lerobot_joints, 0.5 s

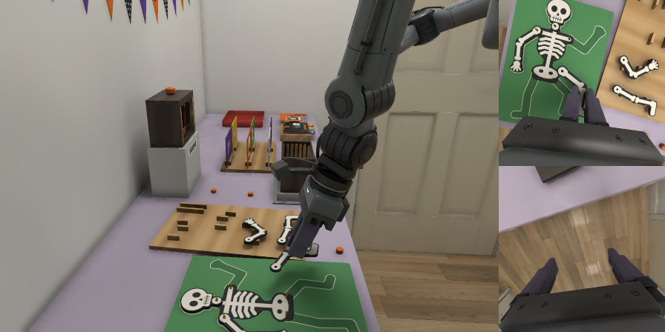R joints 71 4 -108 82 -68 -16 -47, 390 27 23, 0 1 -100, 57 -82 -1, 94. L joints -2 109 -75 117 1 -24 -44, 182 599 68, 25 24 -94, 69 -73 0, 15. Torso joints 574. Base. Camera -149 1039 441, 66 -65 -37, -70 -71 -1
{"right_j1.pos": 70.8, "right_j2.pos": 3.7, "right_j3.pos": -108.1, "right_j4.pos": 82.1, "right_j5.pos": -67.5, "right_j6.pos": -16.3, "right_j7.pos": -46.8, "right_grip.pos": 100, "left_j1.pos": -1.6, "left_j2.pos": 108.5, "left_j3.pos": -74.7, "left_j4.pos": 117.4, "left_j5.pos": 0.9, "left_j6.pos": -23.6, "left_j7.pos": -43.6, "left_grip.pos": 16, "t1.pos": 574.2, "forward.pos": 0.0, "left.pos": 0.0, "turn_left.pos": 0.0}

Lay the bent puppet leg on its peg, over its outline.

{"right_j1.pos": 70.7, "right_j2.pos": 3.6, "right_j3.pos": -108.1, "right_j4.pos": 82.0, "right_j5.pos": -67.5, "right_j6.pos": -16.4, "right_j7.pos": -46.8, "right_grip.pos": 100, "left_j1.pos": -5.4, "left_j2.pos": 105.8, "left_j3.pos": -82.0, "left_j4.pos": 113.5, "left_j5.pos": 14.7, "left_j6.pos": -20.2, "left_j7.pos": -56.2, "left_grip.pos": 0, "t1.pos": 574.6, "forward.pos": 0.0, "left.pos": 0.0, "turn_left.pos": 0.0}
